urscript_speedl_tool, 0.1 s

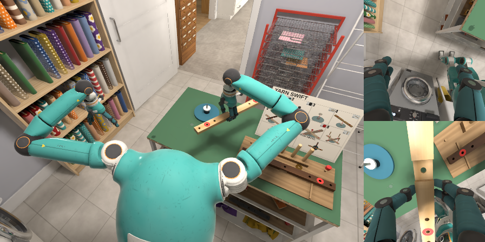R 193 727 667, 4 100 0, 49 -2 -87, 30, tips 0 -23 144, 12 24 146, -12 24 146. L -452 745 656, 0 100 0, 98 0 -20, 126, tips 0 75 145, 12 -74 147, -12 -74 147. Base. Camera 955, -4 75 66, 100 5 0

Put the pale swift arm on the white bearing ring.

speedl(in_tool([0.016, -0.202, 0.080, -0.02, 0.04, -0.67]), a=5) # right
rq_move(225) # right
set_thumb([0.000, 0.000, 0.000]) # right
set_index([0.000, 0.000, 0.000]) # right
set_middle([0.000, 0.000, 0.000]) # right
speedl(in_tool([0.000, 0.000, 0.000, 0.00, 0.00, 0.00]), a=5) # left
rq_move(0) # left
set_thumb([0.000, 0.000, 0.000]) # left
set_index([0.000, 0.000, 0.000]) # left
set_middle([0.000, 0.000, 0.000]) # left
set_base([0.000, 0.000, 0.00])
